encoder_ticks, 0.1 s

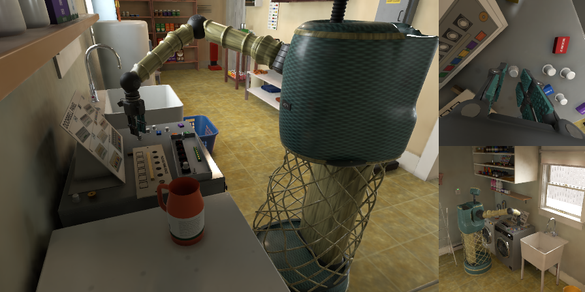R joints 114 52 46 99 102 65 -89, 756 -372 53, 0 -1 -100, -79 -61 1, 29. Torso joints 669. Base. Camera 718 813 573, -26 -84 -47, -96 29 1
3350,2636,2573,3172,3209,2787,1037,29,669,0,0,2048

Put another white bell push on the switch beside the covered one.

3348,2636,2572,3174,3205,2782,1039,29,669,0,0,2048
